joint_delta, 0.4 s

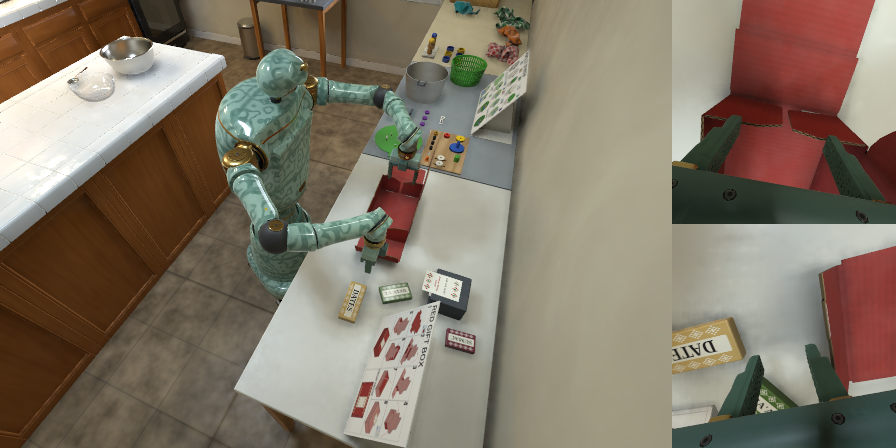R joints 103 47 -101 91 121 -100 74, 545 -283 64, 0 -4 -100, -1 100 -4, 45. L joints 94 27 -82 89 122 -117 10, 541 124 93, 1 1 -100, 100 0 1, 87. Torso joints 269. Base. Camera 666 -878 1030, -24 58 -78, 93 37 -1

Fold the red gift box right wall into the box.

R439486506482461607449500 L485497500491487508489501 T498 B500500500
